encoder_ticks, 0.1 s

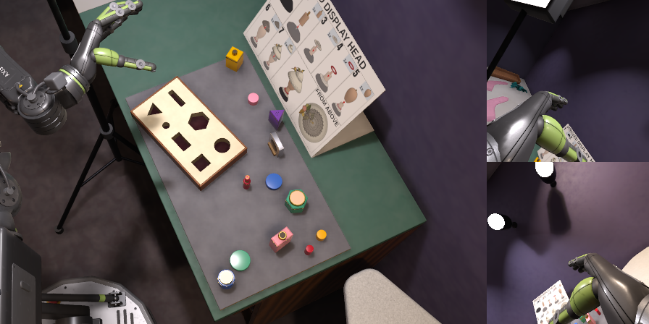R joints 22 21 11 141 -116 64 -108, 404 -117 410, 19 98 -3, 95 -17 27, 96, tips 15 -12 123, 21 106 124, 4 106 125, -13 107 122, -28 104 102. L joints 32 108 9 141 42 -97 149, 370 437 540, 97 17 -19, 12 -96 -25, 96, tips 15 12 123, 21 -106 124, 4 -106 125, -13 -107 122, -28 -104 102. Torso joints 449. Base. Camera 442 -187 1486, 8 36 -93, 99 -13 3
2303,2281,2168,3654,730,2772,814,96,15,-12,123,21,106,124,4,106,125,-13,107,122,-28,104,102,2416,3275,2152,3652,2526,941,3749,96,15,12,123,21,-106,124,4,-106,125,-13,-107,122,-28,-104,102,449,0,0,2048

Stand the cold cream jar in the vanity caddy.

2302,2283,2171,3657,732,2772,816,96,15,-12,123,21,106,124,4,106,125,-13,107,122,-28,104,102,2421,3275,2153,3655,2529,938,3747,96,15,12,123,21,-106,124,4,-106,125,-13,-107,122,-28,-104,102,449,-11,-1,2002
